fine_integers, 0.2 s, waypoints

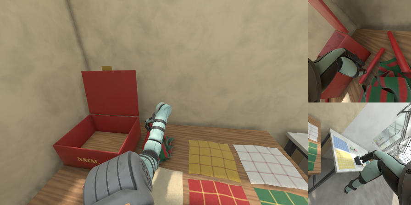R 560 -230 1108, 29 6 -96, 94 19 30, 81, tips 13 -10 103, 18 89 104, 3 90 105. L 253 719 915, 0 0 -100, 71 -71 0, 9, tips 12 -29 105, 19 -50 107, 3 -50 106. Base. Head 69 26. Camera 65 86 1456, 29 84 -46, 93 -36 -7
56015,-23038,110755,18544,22696,3407,8060,1269,-1047,10326,1778,8916,10421,341,8973,10523,25329,71893,91542,-29017,-12020,38,896,1213,-2851,10462,1887,-5006,10679,311,-5008,10622,0,0,0,11993,4496

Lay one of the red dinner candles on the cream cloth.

55939,-22990,110795,18491,22704,3461,8060,1258,-1031,10331,1784,8896,10429,337,8961,10529,24224,73296,90160,-28352,-13524,57,3958,1313,-1351,10462,1787,-6506,10579,327,-6461,10558,-12,-19,-2,11953,4496
